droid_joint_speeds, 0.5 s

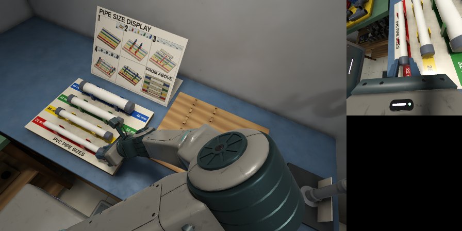R joints 48 54 47 135 12 26 -102, 352 120 856, -21 70 -68, 95 0 -30, 27. Torso joints 536. Base. Camera 209 -159 1493, 53 17 -83, 43 -90 9

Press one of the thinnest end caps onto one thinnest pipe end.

[-0.09, 0.03, 0.03, 0.01, 0.03, -0.08, 0.05, 0.99, 0.000, 0.000, 0.000, 0.000]
